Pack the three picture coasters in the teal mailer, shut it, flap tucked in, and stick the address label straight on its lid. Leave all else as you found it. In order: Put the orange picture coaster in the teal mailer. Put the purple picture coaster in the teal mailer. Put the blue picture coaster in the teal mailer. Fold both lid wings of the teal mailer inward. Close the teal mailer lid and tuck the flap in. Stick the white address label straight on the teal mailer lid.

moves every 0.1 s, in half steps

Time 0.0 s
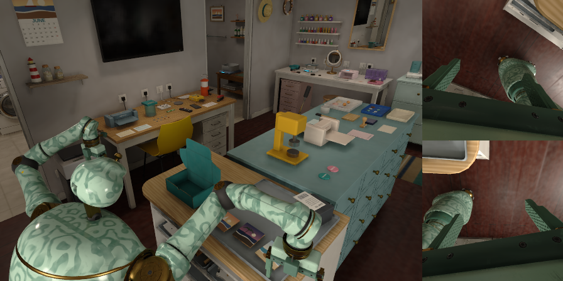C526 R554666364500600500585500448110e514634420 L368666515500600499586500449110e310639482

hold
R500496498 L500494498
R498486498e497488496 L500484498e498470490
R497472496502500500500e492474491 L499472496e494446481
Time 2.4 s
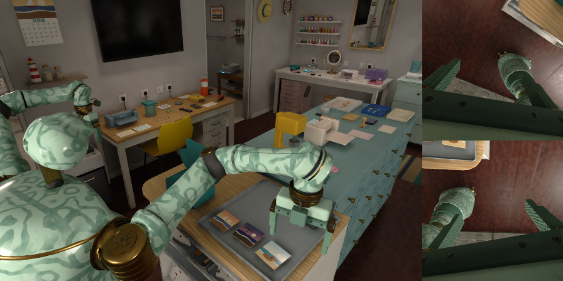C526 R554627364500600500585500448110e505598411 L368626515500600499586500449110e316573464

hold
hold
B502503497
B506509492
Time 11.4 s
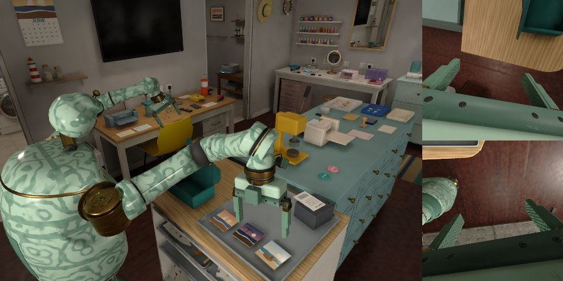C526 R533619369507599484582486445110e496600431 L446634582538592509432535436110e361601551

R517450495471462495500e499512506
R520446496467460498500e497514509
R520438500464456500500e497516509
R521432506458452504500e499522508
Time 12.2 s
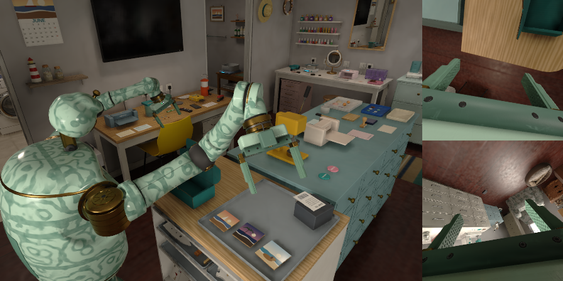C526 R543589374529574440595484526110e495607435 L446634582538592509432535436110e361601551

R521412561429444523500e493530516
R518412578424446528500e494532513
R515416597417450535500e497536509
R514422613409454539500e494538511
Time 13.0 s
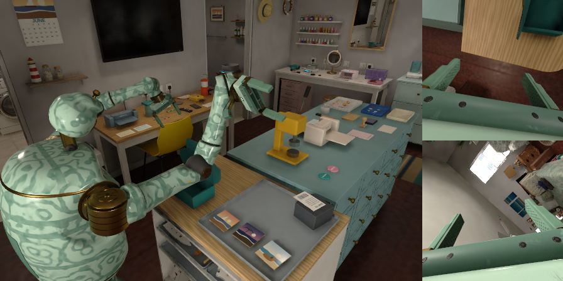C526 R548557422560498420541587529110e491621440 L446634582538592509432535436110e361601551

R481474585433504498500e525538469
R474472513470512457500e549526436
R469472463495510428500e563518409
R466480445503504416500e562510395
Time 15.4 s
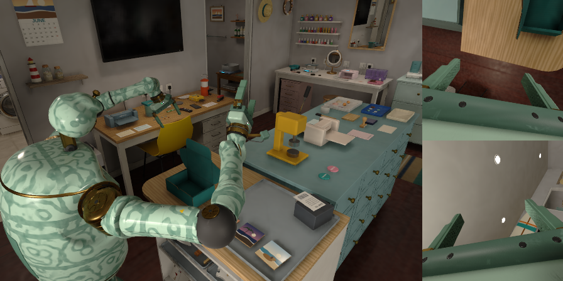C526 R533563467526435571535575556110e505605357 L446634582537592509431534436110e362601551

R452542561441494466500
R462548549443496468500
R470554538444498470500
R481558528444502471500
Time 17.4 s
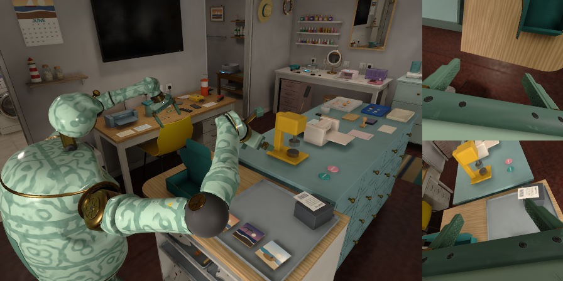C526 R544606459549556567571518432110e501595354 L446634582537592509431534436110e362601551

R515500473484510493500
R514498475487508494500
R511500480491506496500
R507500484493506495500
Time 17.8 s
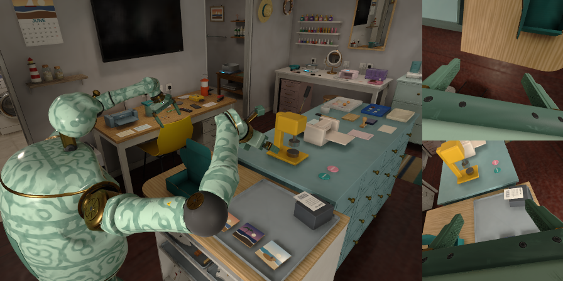C526 R547606453556559558568507427110e500594354 L446634582537592509431534436110e362601551

R506498489495504497500
R503498493496502499500
hold
hold
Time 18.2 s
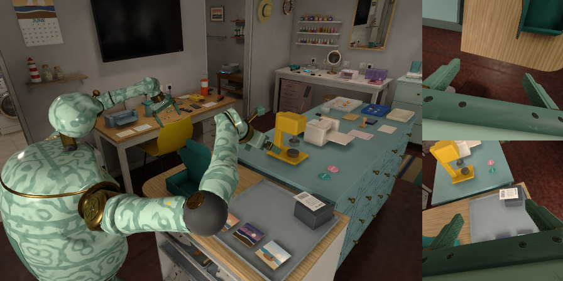C526 R548606451559560554566503425110e500593354 L446634582537592509431534436110e362601551

R485524507495500507500 L498512488495500505500
R470552516488500512500 L498526476488500512500
R462572523483500517500 L499536470485500517500
R458584526480500522500 L498540464483500519500
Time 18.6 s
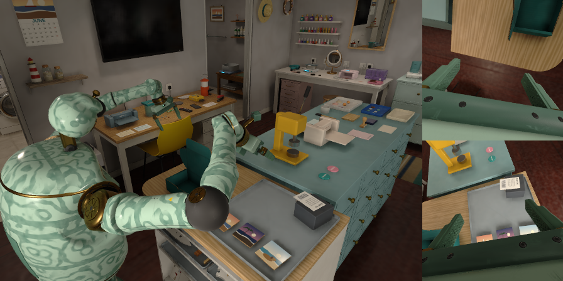C526 R543616454553569549566503425110e501592358 L446638577530595502429524434110e365601550

R454586525480500522500 L497542462481500520500
R452584525480500522500 L495540462481498520500
R452586525480500522500e509484551 L498534466483500519500
R452586525480498524500 L497528474486500515500
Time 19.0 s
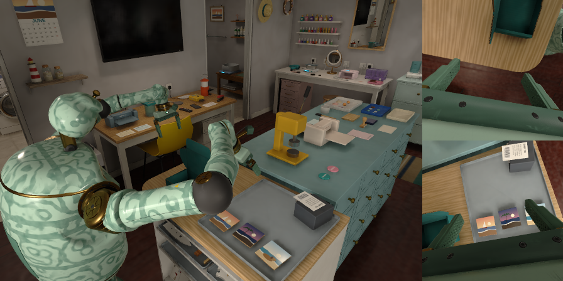C526 R534633459543582538565502424110e504589368 L446646570518598491428507431110e371603549

R451584523480498524500 L499516484493500507500
R451584523480500522500 L499504492498500502500
R453582523480500522500
R453582523482500522500
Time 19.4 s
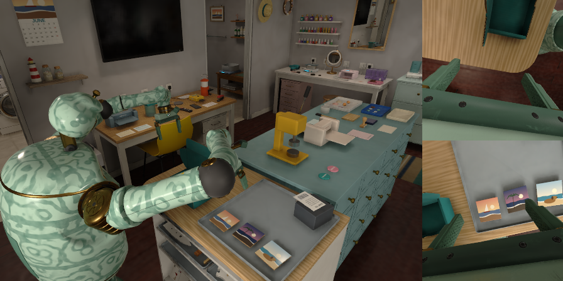C526 R523654465525594523565501424110e506590382 L446649567513598486427500431110e372603549

R457584522483500519500
R463588519485500517500
R472590513488498512500e507532552
R481590509494498509500e507538541
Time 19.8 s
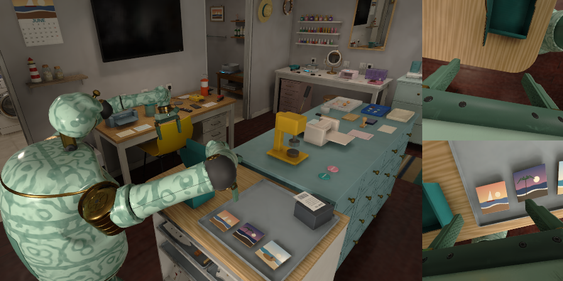C526 R515674469513599511565500424110e508595395 L446649567513598486427500431110e372603549

R489580504497500505500
R494566501
R498536500
R500510498
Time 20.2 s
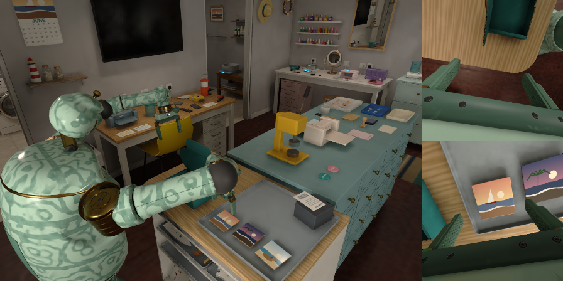C526 R513688470511599509565500424110e509602400 L446649567513598486427500431110e372603549

hold
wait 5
R500498500
hold
hold
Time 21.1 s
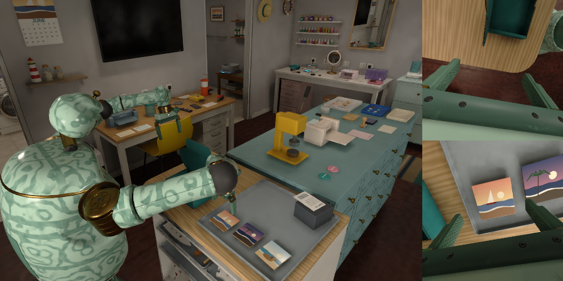C526 R513688470511599509565500424110e509602399 L446649567513598486427500431110e372603549

hold
R500524498e506526497
R502550498e509548503
R504564497
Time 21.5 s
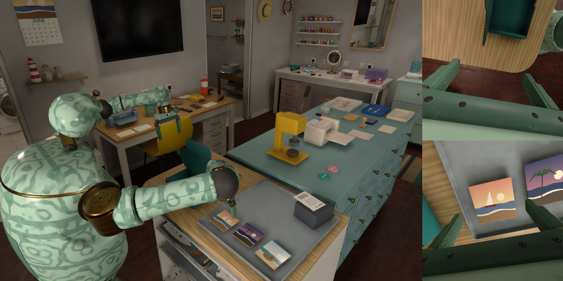C526 R514693470511599509565500424110e510608400 L446649567513598486427500431110e372603549

R502566500
R500556500500500500500
R500542498
R500532498
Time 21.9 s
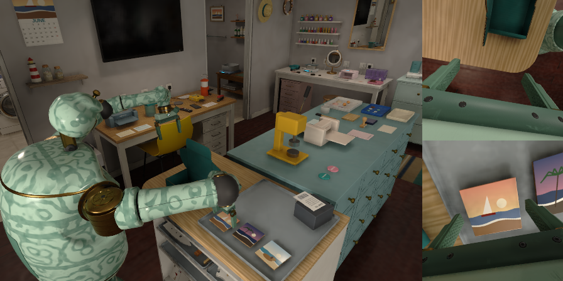C526 R514706470511599509565500424110e511615402 L446649567513598486427500431110e372603549

R500524500
R498512500
hold
hold
hold
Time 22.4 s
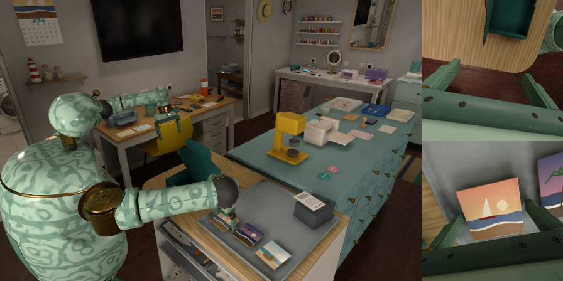C526 R514709470511599509565500424110e511617403 L446649567513598486427500431110e372603549

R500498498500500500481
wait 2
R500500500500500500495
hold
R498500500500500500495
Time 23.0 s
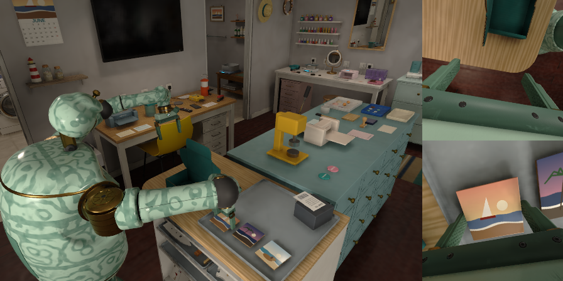C526 R514709470511599509565500424094e511617403 L446649567513598486427500431110e372603549

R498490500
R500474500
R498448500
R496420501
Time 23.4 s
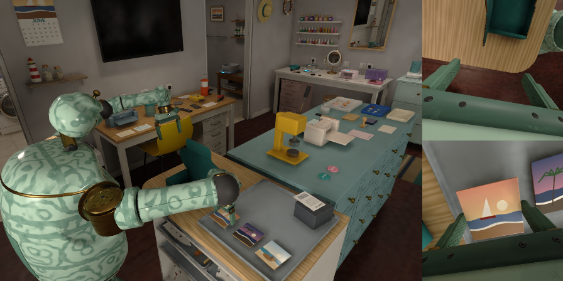C526 R514703470511599509565500424094e511614401 L446649567513598486427500431110e372603549

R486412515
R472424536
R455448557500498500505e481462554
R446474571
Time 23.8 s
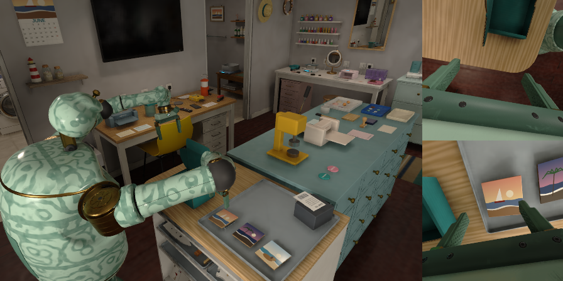C526 R507687479511599510566500425090e509604406 L446649567513598486427500431110e372603549

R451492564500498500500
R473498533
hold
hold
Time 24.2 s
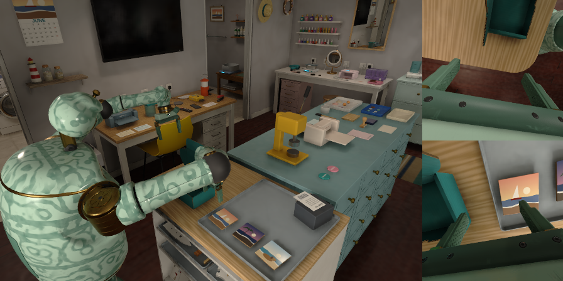C526 R502686486511599509566500425090e506604415 L446649567513598486427500431110e372603549

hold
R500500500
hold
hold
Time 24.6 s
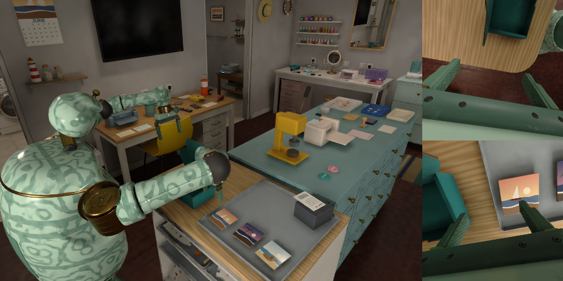C526 R502686486511599510566500425090e506604415 L446649567513598486427500431110e372603549

R501502496500500500520
R509514484500502500500
R521530472
R532544462500504500500
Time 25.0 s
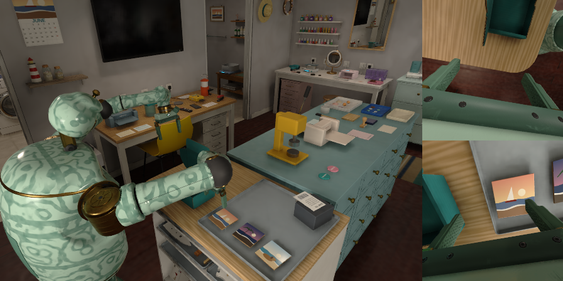C526 R505690483511599509565500424110e507606412 L446649567513598486427500431110e372603549

R537550455
R535552455500504500500
R530552462500504500500
R518546476
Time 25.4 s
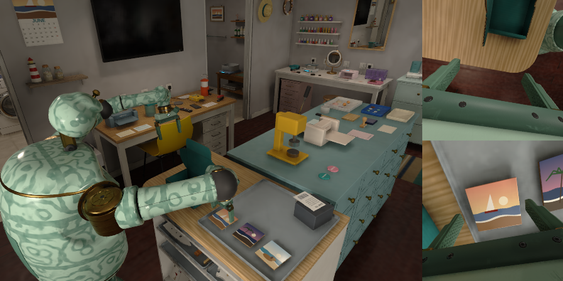C526 R512701474510599509563500422110e510613405 L446649567513598486427500431110e372603549

R506538489
R500530498
R500522500
R500512500
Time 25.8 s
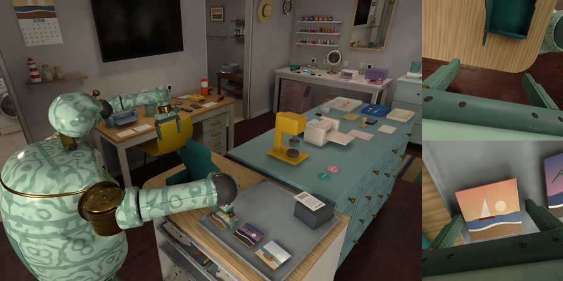C526 R513709472511599509563500422110e510617405 L446649567513598486427500431110e372603549

hold
hold
R498498498
R498498498500500500481
hold
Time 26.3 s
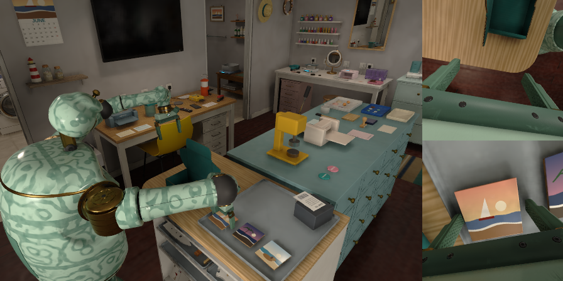C526 R513709472511599509563500422110e510618405 L446649567513598486427500431110e372603549

hold
R500500500500500500494
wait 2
R500496500
R500478500
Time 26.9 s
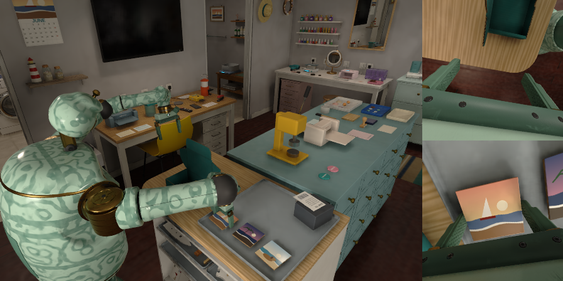C526 R513709472511599509563500422094e510617406 L446649567513598486427500431110e372603549

R498456500
R494426503
R490408510e495442495
R473416533
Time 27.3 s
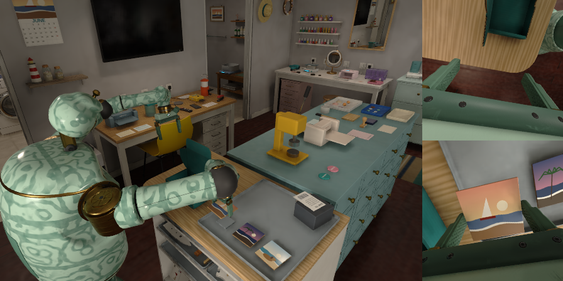C526 R512695474511599509563501422094e510609403 L446649567513598486427500431110e372603549

R454440559498498500500
R441470578
R436492585500496500500
R434502585502496500500
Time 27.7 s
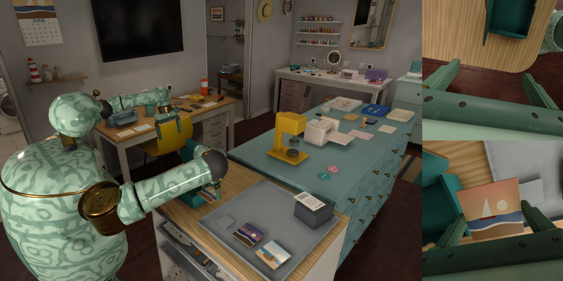C526 R499687491511599508565499424094e504605418 L446649567513598486427500431110e372603549

R434502583502496500500
R432502583502496500500
R434502585502496500500
R434502585502496500500
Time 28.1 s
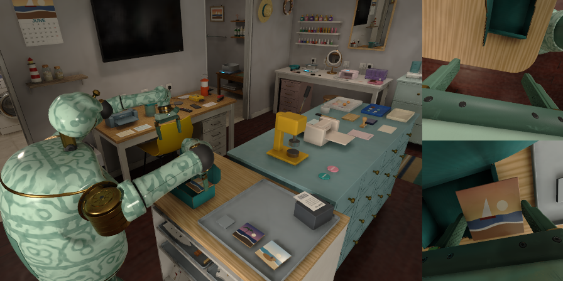C526 R486688508510599508566500425094e494608436 L446649567513598486427500431110e372603549

R436502583502496500500e432520573
R442502573502496500500e434522563
R454502559e442522549
R474502535
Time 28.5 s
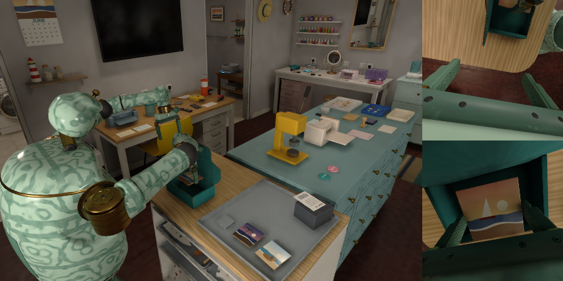C526 R473689525510599509568500427094e479613450 L446649567513598486427500431110e372603549

hold
hold
R502498498
R500502500
